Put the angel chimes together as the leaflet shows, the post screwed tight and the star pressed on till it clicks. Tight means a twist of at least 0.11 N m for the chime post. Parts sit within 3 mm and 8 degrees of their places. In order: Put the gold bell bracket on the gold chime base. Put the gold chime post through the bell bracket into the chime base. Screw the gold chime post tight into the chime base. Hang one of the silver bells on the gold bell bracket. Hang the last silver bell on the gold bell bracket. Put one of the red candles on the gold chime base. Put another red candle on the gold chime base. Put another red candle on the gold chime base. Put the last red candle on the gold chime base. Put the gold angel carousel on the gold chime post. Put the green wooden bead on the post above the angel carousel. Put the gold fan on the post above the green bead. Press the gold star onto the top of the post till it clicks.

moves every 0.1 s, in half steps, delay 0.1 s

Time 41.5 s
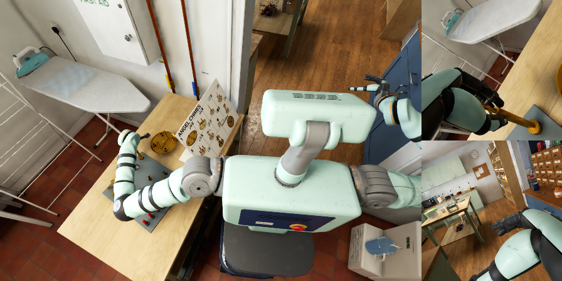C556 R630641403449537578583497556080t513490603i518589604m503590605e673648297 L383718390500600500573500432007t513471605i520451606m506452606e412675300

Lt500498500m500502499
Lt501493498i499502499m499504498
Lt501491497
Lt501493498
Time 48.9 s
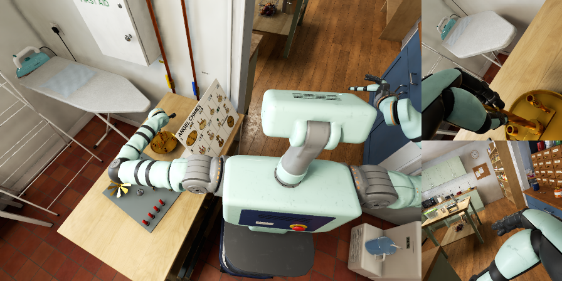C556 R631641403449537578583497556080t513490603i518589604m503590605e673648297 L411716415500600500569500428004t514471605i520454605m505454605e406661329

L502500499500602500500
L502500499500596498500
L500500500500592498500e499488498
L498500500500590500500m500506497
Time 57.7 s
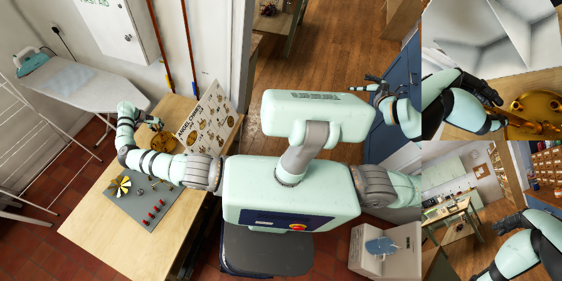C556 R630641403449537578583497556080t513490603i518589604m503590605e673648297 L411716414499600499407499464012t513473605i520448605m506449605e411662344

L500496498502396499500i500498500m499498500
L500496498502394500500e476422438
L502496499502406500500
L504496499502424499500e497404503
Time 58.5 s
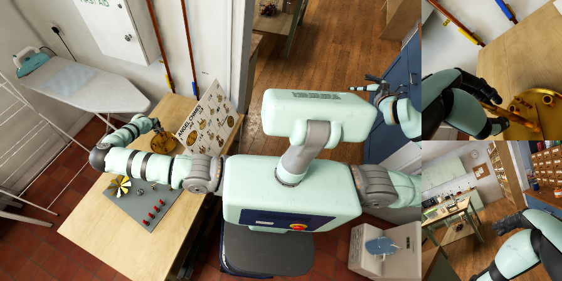C556 R631641403449537578583497556080t513490603i518589604m503590605e673647297 L412717414501600499511499401017t513476604i520445605m505446605e404635328

L496494501501414502500
L498492501501404502500
L500496500501396502500
L500496500500396502500
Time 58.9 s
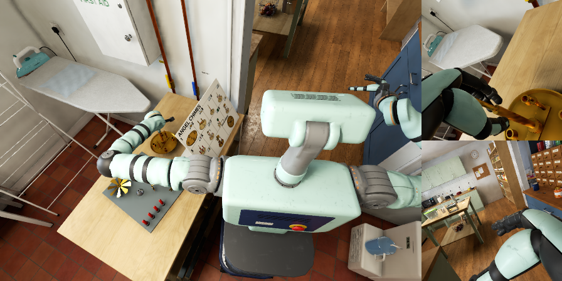C556 R630641403449537578583497556080t513490603i518589604m503590605e673648297 L411716414501600500571499429017t513476604i520445605m505446605e404647329

L502496500498396501500
L502498499498398501500
L502496499500430502500
L502496499498470501500
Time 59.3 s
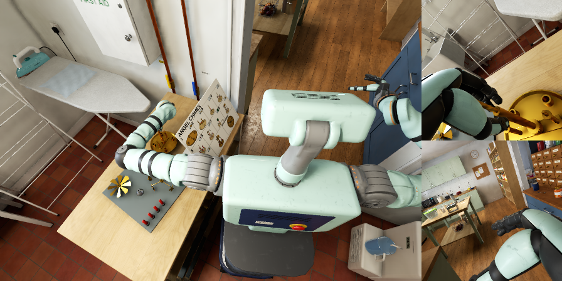C556 R631641403449537578583497556080t513490603i518589604m503590605e673648297 L411716415500600501600500496017t513476604i520445605m505446605e410660342

hold
hold
hold
hold
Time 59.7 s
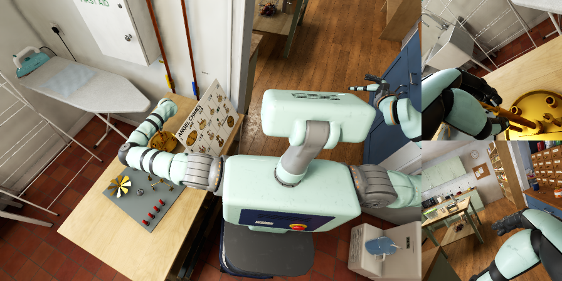C556 R630641403449537578583497556080t513490603i518589604m503590605e673648297 L412716414500600500600500503017t513476604i520445605m505446605e411661345

hold
L500500498
L499500498
hold
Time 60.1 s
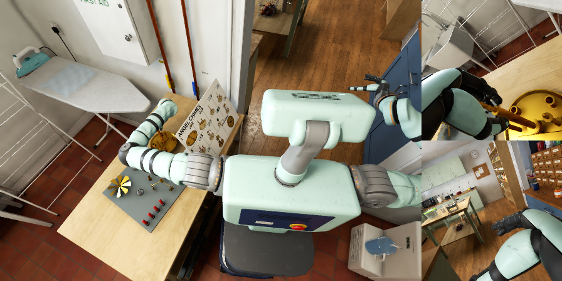C556 R631641403449537578583497556080t513490603i518589604m503590605e673648297 L412717414500600500600500503017t513476604i520445605m505446605e411661345

hold
Li500501500
Lt500496500i500505500m500504500
hold
Li500505500m500504500
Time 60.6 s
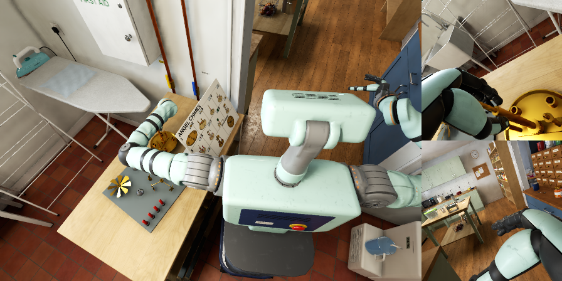C556 R631641403449537578583497556080t513490603i518589604m503590605e673648297 L411717414500600500600500503014t513474604i520448605m505447605e411662345

Lt500497500i500506500m500504500
Lt500501500i500505500m500504500
Li499506500m500504500
Li499501499m500504500
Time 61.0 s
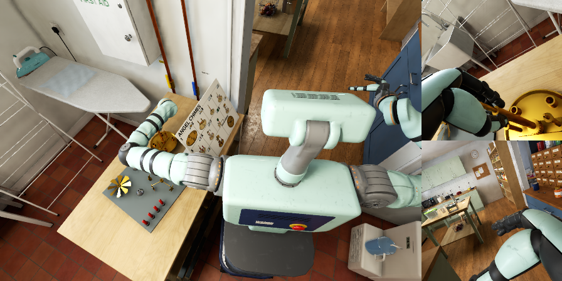C556 R631641403449537578583497556080t513490603i518589604m503590605e673648297 L411717414500600500600500503008t513473604i521453606m505452605e411662345

Li499500499m500504500
Lm500504500
Lt500496499i499506499m500501499
hold
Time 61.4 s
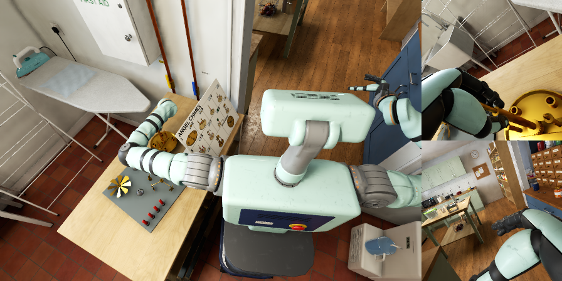C556 R630641403449537578583497556080t513490603i518589604m503590605e673648297 L411717414500600500600500503007t513474604i520453605m505456606e411661345

hold
L502496499500530500500
L503498497500572500500t500496499m500501499
L501496496502596499500t500495499i499505498
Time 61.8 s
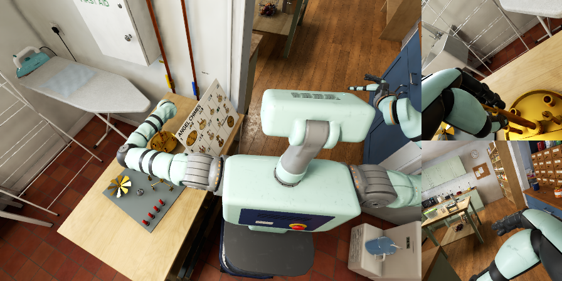C556 R630641403449537578583497556080t513490603i518589604m503590605e673648297 L411717415500600499599500487005t513473604i520454606m505455605e410661343

L501496496502602499500i499506498m500502499
L503498497500604500500t500494499
L503498497500604500500t500495499i498507498
L503498497500596498500i497508497
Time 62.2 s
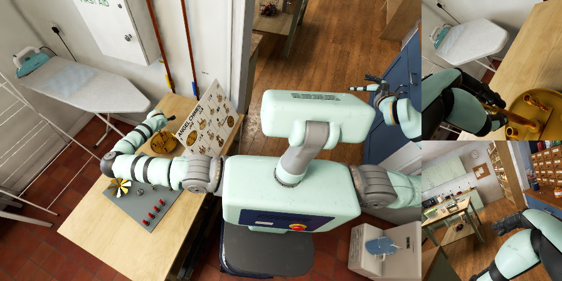C556 R630641403449537578583497556080t513490603i518589604m503590605e673648297 L411717414500600499562499422004t514471604i521454606m505455604e405651330

L503498497500588498500t499497499
L503498495500580498500e502444507
L501498496500572498500m500501500
L500498498500566500500e496538491
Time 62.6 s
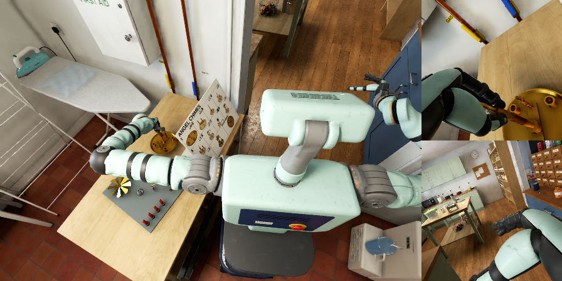C556 R630641403449537578583497556080t513490603i518589604m503590605e673648297 L411717414500600499502499400004t513470604i521453606m505454605e404638327

L501496496502568500500t500497499m500503499
L499496494500582498500
L499496496500596498500m501502499
L500496498500602498500m501503499
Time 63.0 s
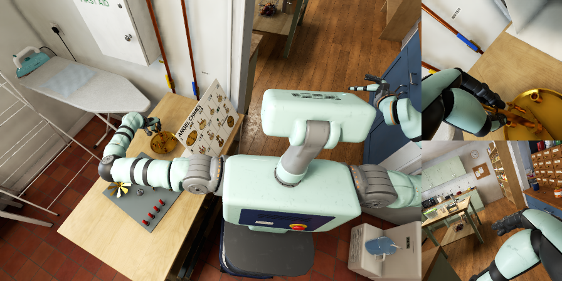C556 R631641403449537578583497556080t513490603i518589604m503590605e673648297 L411717414500600499447499415004t513471604i520454606m505454605e404651326

L500496498500602500500
L501496496500602500500m500501499
L501496496500602502500
L499496496500602502500
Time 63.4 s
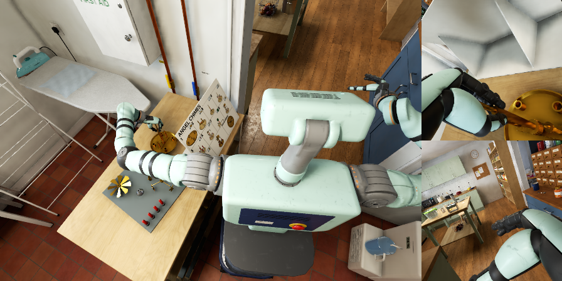C556 R630641403449537578583497556080t513490603i518589604m503590605e673647297 L412717415501600501403501477004t513471604i520454606m505454605e410663342

L499496496500602502500m500502499
L499496496499602504500
L499496498499596504500
L499494498499560504500
